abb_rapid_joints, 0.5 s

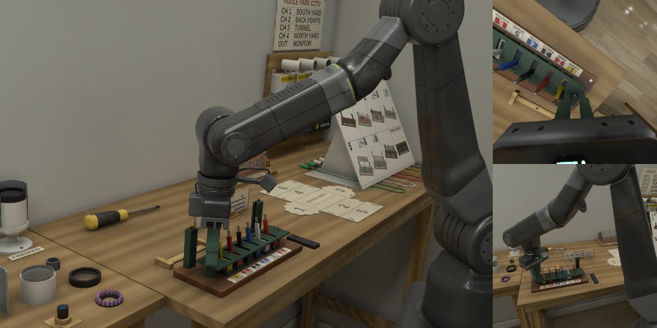R joints -39 33 85 0 61 -167, 482 257 53, 0 0 -100, -44 90 0, 15. Torso joints 376. Base. Camera 104 1080 486, 36 -89 -28, -92 -39 8
MoveAbsJ [-38.9,33.3,85.1,0.0,61.2,-167.0], vmax, fine, tool0;
g_MoveTo 14.7;
Set_torso [375.6];
Set_base [0.0,0.0,0.0];

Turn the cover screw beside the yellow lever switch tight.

MoveAbsJ [-38.9,33.2,85.1,-0.1,61.3,-166.9], vmax, fine, tool0;
g_MoveTo 0.0;
Set_base [0.0,0.1,0.0];
